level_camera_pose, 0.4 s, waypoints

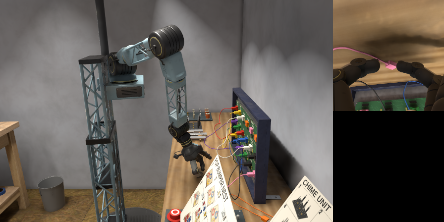R 158 718 1272, 42 90 -7, 29 -6 96, 30, tips 0 -28 158, 30 123 158, 0 25 160, -30 124 157. Base. Camera 753, -1 28 96, 100 5 0
R539679568542590493529494596030t500500500i500500500m500500500r500500500 B500500500

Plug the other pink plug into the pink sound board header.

R546679567542590492532494594029i500502499
